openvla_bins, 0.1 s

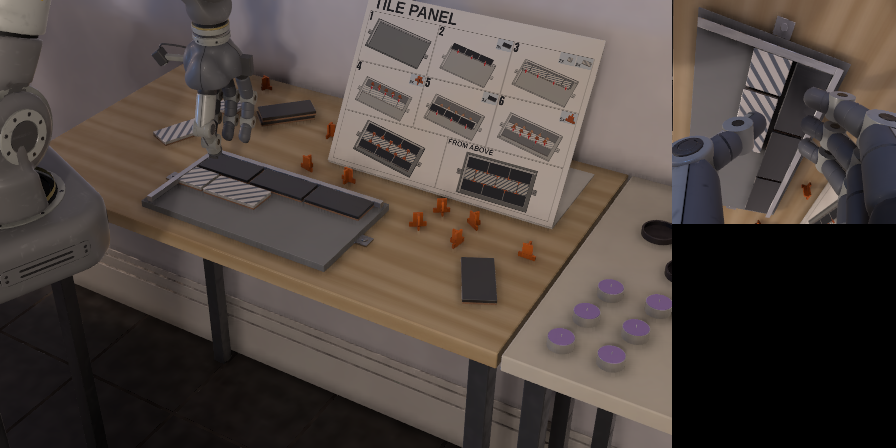R -192 -146 1680, 2 83 56, 28 -54 79, 35, tips 0 -31 176, 30 28 178, 0 28 178, -30 28 178. Base. Camera 906, -2 -83 -56

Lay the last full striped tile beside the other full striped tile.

118 117 144 128 109 115 60 128 128 128 128 128 128 128 128 128 128 128 128 128 128 128
